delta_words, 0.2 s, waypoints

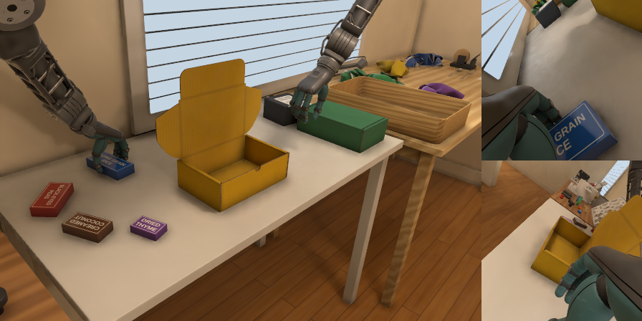R 212 402 1071, -6 100 -3, -76 -7 -64, 29, tips 15 25 124, 21 69 125, 4 69 125, -13 69 122. L -327 513 949, -8 100 5, -59 -1 -81, 54, tips 15 -14 124, 21 -82 125, 4 -83 125, -13 -82 121. Base. Camera 1271, 2 46 89, 100 -4 0

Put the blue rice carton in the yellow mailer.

R right 0 open 1t500500500i500500500m500500500r500500500 L up 4 close 16t500489499i500508499m500506499r500502500 B500500500
